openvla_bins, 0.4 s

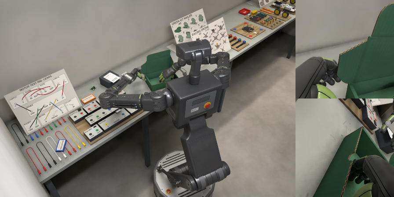R 151 -133 2067, -7 55 83, -93 26 -25, 66, tips 13 7 125, 21 87 125, 4 88 125, -13 90 121, -28 91 109. L -36 -176 1995, 65 25 72, 36 73 -58, 71, tips 15 -5 124, 21 -92 125, 4 -89 125, -12 -90 122, -26 -88 109. Base. Camera 2212, -3 -72 -69

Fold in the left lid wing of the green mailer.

128 128 128 128 128 128 181 127 127 128 128 128 128 128 128 128 128 128 128 128 128 128 150 133 122 128 128 128 184 128 128 128 128 129 128 128 128 128 128 128 128 128 128 128 128 128 128
